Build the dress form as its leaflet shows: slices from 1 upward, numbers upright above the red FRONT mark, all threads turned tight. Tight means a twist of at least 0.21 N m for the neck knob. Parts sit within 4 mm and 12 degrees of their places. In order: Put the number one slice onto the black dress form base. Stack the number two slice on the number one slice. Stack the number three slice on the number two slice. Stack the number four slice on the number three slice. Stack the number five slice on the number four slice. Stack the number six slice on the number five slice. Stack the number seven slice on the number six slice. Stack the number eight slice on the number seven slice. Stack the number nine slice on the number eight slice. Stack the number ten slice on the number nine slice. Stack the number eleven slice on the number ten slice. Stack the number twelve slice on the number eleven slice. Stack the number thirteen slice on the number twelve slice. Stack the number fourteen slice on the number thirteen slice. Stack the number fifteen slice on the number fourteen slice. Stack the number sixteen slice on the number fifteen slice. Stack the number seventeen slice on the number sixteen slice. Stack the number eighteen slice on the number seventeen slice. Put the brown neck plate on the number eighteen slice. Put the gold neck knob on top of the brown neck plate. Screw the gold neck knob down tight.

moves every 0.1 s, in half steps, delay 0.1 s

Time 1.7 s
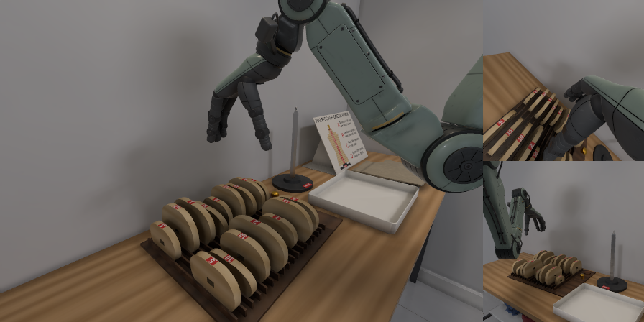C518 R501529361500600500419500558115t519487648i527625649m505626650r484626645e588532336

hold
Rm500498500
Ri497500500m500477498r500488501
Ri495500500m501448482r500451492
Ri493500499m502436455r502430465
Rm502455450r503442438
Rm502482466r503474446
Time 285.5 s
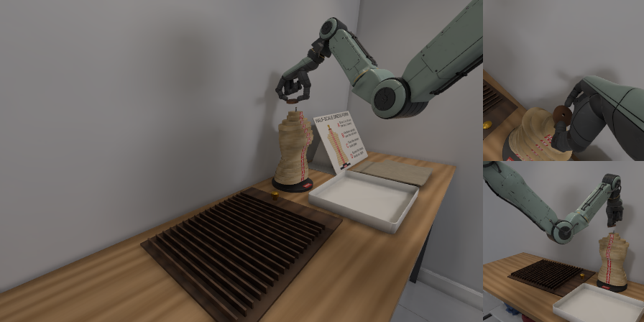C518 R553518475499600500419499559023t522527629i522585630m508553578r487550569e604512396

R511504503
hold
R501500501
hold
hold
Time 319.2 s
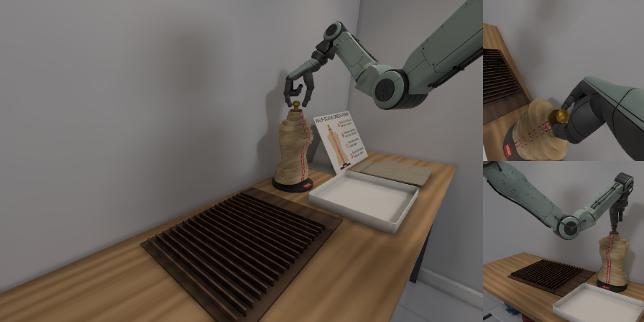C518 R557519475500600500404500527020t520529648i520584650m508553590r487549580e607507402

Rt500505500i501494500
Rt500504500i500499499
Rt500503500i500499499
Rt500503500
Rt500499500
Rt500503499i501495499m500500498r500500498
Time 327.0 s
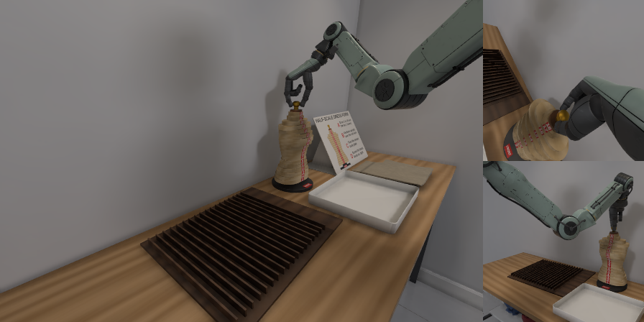C518 R557519475500600500404500527012t519536648i521580650m509553590r487550580e607507402

Rt499495500i501505500
Rt493498500i507502500
Rt486503500i513497500
Rt482508500i516492500
Rt487510499i512491499
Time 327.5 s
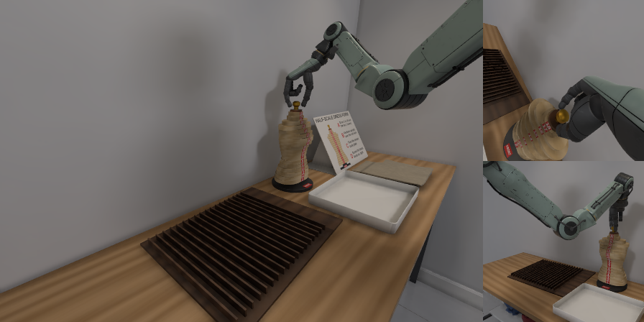C518 R557519475500600500404500527014t506534649i534581650m509553590r487550580e607507402

Rt495509499i505492499
Rt502508499i498493499
Rt506507500i495493499
Rt507505500
Rt506503500i497498499
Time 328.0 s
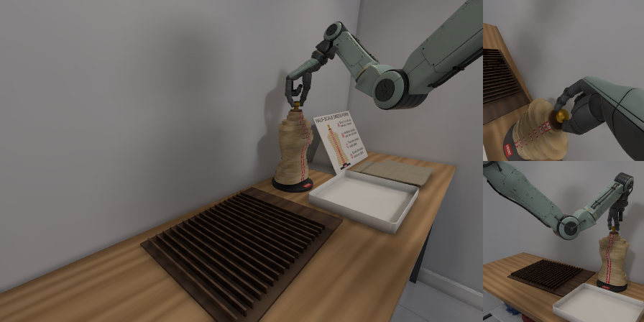C518 R557519475500600500404500527000t502543648i537571649m509553590r487550580e607507402

Rt507502500i496499499
Rt509501499i495500499
Rt511500499i494500499
Rt512501499i493500499
Rt512503499i492499499
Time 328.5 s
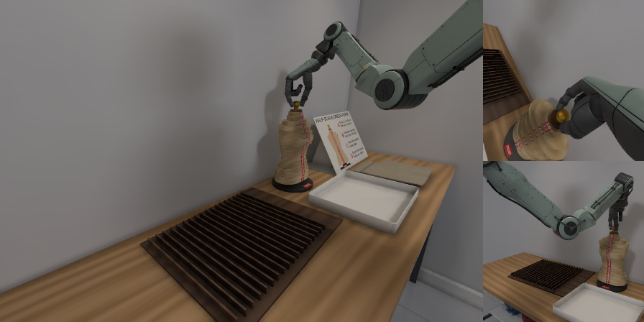C518 R557519475500600500404500527008t509538648i530576650m509553590r487550580e607507402

Rt511504499i492498499
Rt509505499i494496499
Rt505499500i496502500
Rt503496500i498505500
Rt500495500i499505500
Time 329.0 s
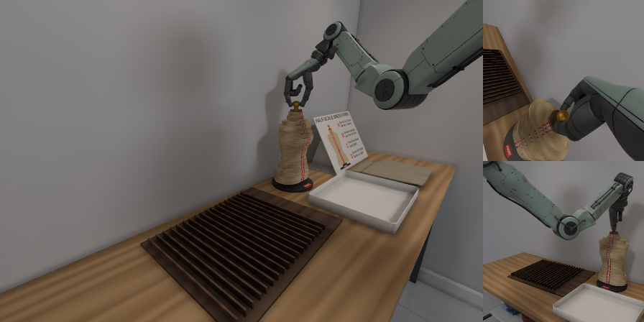C518 R557519475500600500404500527013t520535648i521581650m509553590r487550580e607507402

Rt496497500i504503500
Rt488501500i511499500
Rt483506500i516494500
Rt484509500i515491500
Rt492509500i508492500
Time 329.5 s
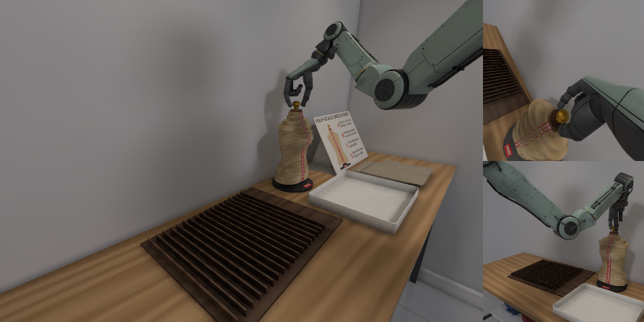C518 R557519475500600500404500527013t505535649i535581650m509553590r487550580e607507402

Rt500509499i501493499
Rt505508499i496493499
Rt506507499i495493499
Rt506504500i496497500
R499500499t507502500i497499499
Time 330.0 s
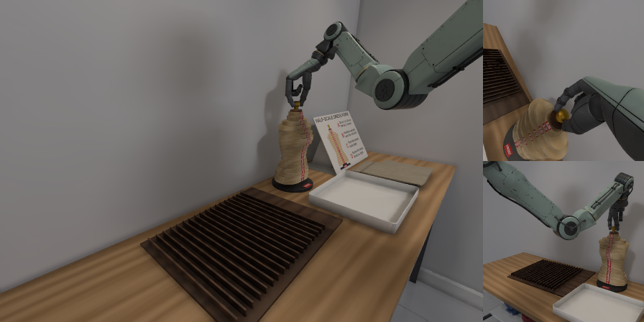C518 R557519475500600500404500527000t502544648i537571650m509553590r487550580e607507402

Rt508501500i495500499
Rt510501500i494500499
Rt512501499i493500499
Rt512502499i492499499
Rt512503498i493498499
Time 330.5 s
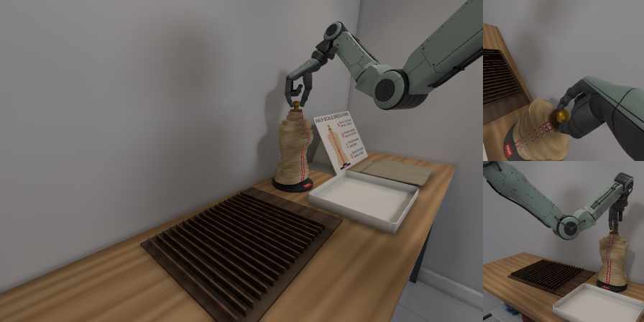C518 R557519475500600500404500527008t509538648i529577650m509553590r487550580e607507402

Rt510505499i493497499
Rt507505499
Rt503503499i497498499
Rt501498500i499503500
Rt500495500i499506500
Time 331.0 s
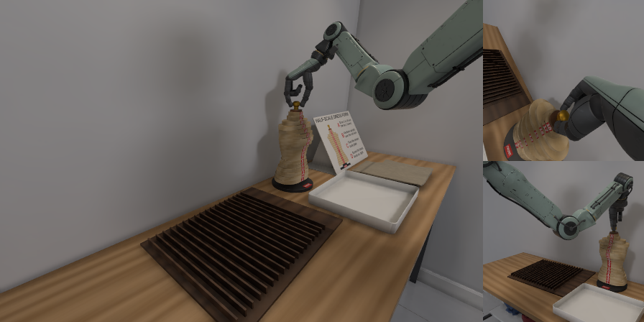C518 R557519475500600500404500527012t519535648i521580650m509553590r487550580e607507401

Ri500505500
hold
hold
hold
hold
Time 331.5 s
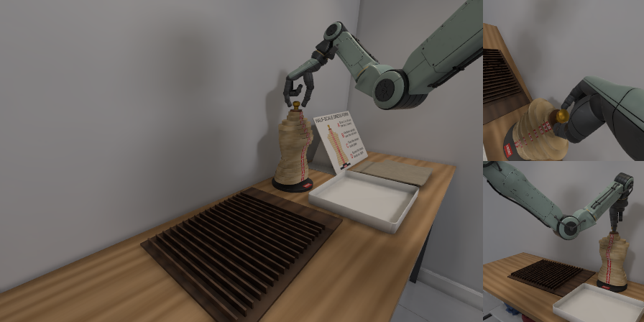C518 R557519475500600500404500527019t519531648i521585650m509553590r487550580e607507402

Rt500499500i499499500
Rt500498500i499498500m499499500r500499500
hold
R499498499500496500500
R497494500500490500500
R499494501501486499500
R500498500501486499500
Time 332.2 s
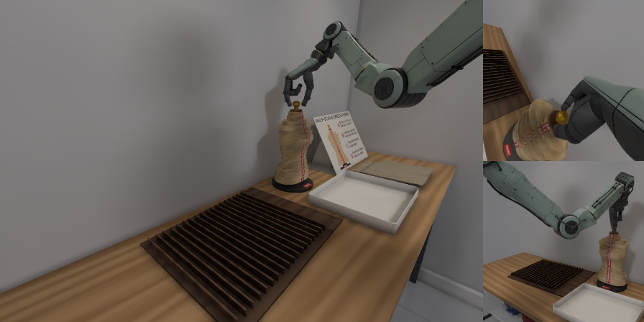C518 R557518475500600500402500522020t519529648i520584650m508552590r487549580e607506402

R500500500500486500500
R500500500500490500500
R500500500500494500500
hold
hold
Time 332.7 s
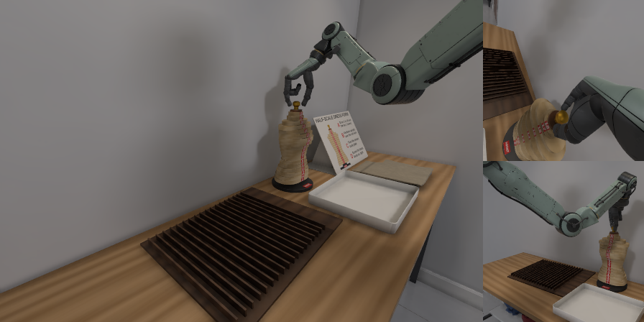C518 R557518475500600500401500513020t519529648i520584650m508552590r487549580e607504404

hold
Rt500503500i500497500
Rt500504500i500495500
hold
Rt500503500i500495500
Rt500503500i500500499
Ri500501500
Rt501510498i502487497m500500498r500500498
Rt502522493i504474492m500499496r500500496
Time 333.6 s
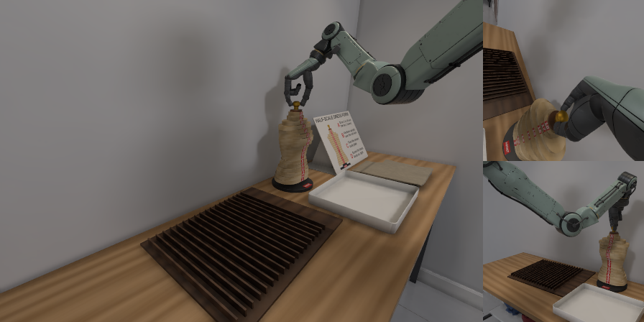C518 R557518475500600500401500513014t519534648i520581650m508552590r487549580e607504404

Rt503532488i506464486
Rt504532488i506466486m500500496r500500496
Rt504533487m500500496r500500497
Ri504466486m500500496r500500497
Rm500500496r500500497
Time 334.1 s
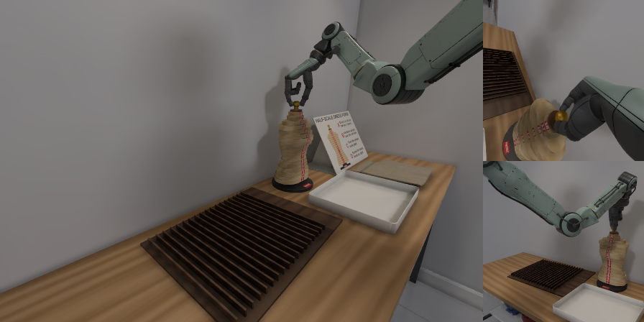C518 R557519475500600500401500513010t520536648i522577650m508552584r487549575e607504404

hold
Rt504532488m500500496r500501497
R499500499500504500500
R499500499500514500500m500501497r500501497
R500502497500526500500
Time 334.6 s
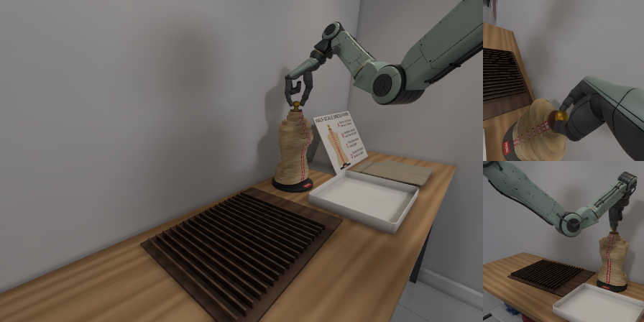C518 R557518475500600500401500514010t520536648i523577650m508552578r487550570e607504404

R499504499500538500500m500502498r500501498
R500506500499544499500
R500504500499546499500t508532488r500502499
R501504501500546500500
R501504501501548499500t512532488
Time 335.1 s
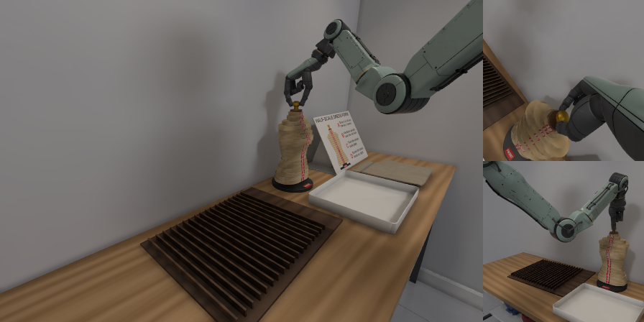C518 R556519475500600500414500551010t515536648i524577650m508554576r487552567e606512397

R501504501500542497500
R501504501500532500500t513532487
R504504501500522500500
R504504501500514497500t514533487
R504504501500510497500
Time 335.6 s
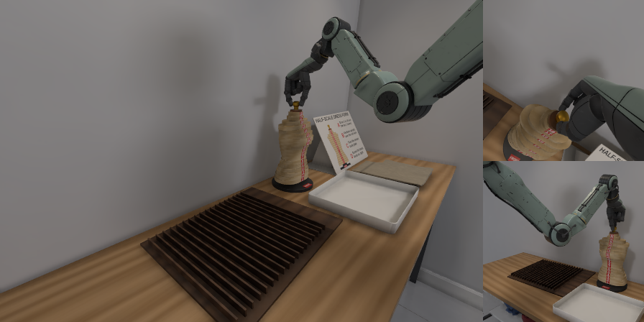C518 R556519475499600500432499573010t515537648i524576650m508554575r487552567e604515393

Rt515533487
R504504501
hold
Rt515533487i502467486
R504504501499492499500t508517495i500482494
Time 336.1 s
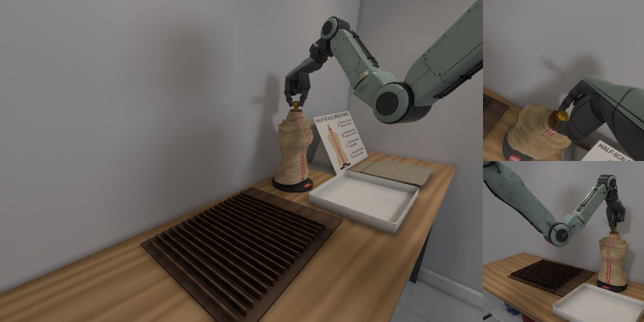C518 R556519475500600500434499576010t516536648i525576650m508554575r487552567e603515392

R504502501499474499500t499500500i500499500
R504500501499472499500t498500500i500501500
Rt498500500
Rt498500500
R503500500500500500500t499499499i500500499
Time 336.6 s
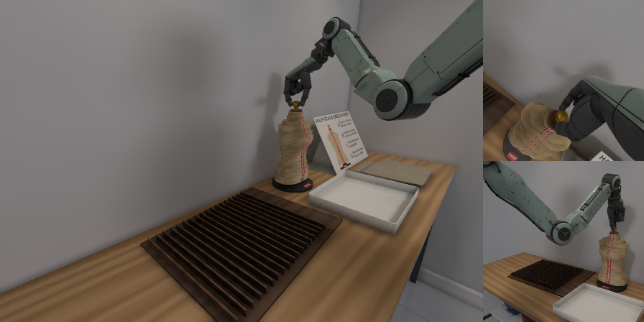C518 R557519475500600500424500565014t516534648i524579651m508554575r487552567e605513395

Rt500495499i500503499m500500501r500500501
Rt502491500i498508500m500499506r500498505
R500500500t503493501i496509500m500499507r500499506
Ri496505500m500500507r500499506
Rt502499501i498500500m500500507r500499506
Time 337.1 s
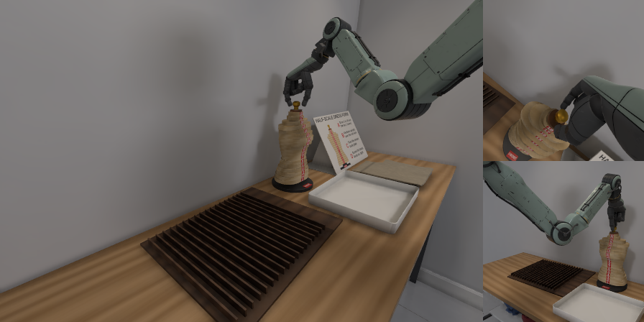C518 R557519475500600500424500565024t517527648i522587650m508553581r487551572e605513395

Ri499498500m500499506r500498505
Rt501500500m500500503r500498504
R500496500m500500502
R500488500
R500478500r500500501
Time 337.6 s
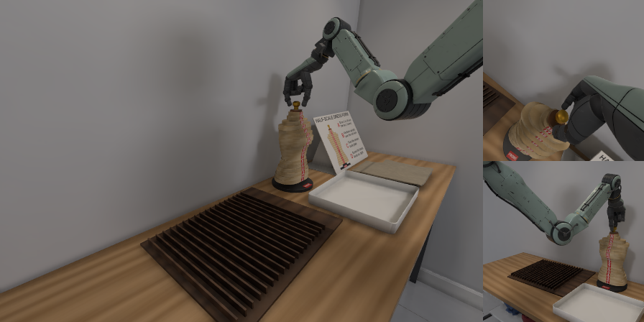C518 R557518475500600500424500565025t519526649i520587650m508553588r487548579e605513395

R500468500m500500501
R497462497
R490460493500498500500
R477464483500494500500
R462472470500492500500
